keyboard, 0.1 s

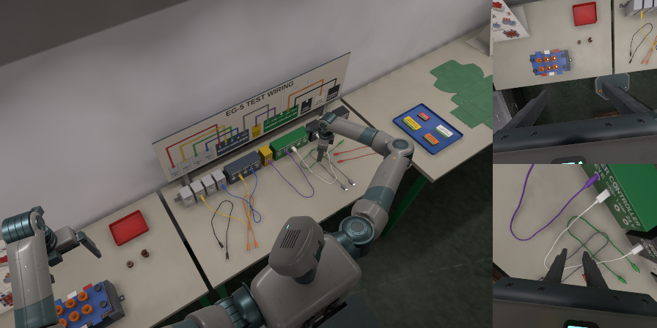R 323 1421 1038, -1 100 0, 27 0 96, 37. L -542 970 330, 0 100 0, 85 0 53, 128. Base. Camera 1513, -3 82 57, 100 4 0

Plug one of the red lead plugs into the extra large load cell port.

R> d22 w4 q4
